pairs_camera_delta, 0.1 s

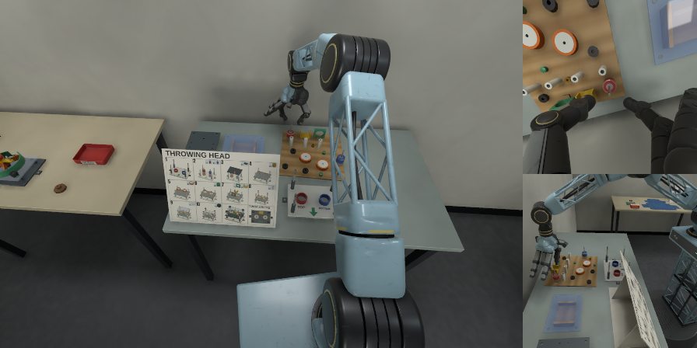R 147 -263 1166, 0 62 79, -91 -33 25, 48, tips 0 -37 176, 30 122 159, 0 34 178, -30 122 159. Base. Camera 1714, 0 -62 -79

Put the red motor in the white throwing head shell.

position x=-1 y=+5 z=+4 rotation rx=-0.5 ry=+1.6 rz=+2.1 grip=+1 thumb thumb_x=+0 thumb_y=+0 thumb_z=+0 index index_x=+0 index_y=+4 index_z=-4 middle middle_x=+0 middle_y=+0 middle_z=+0 ring ring_x=+0 ring_y=+4 ring_z=-4
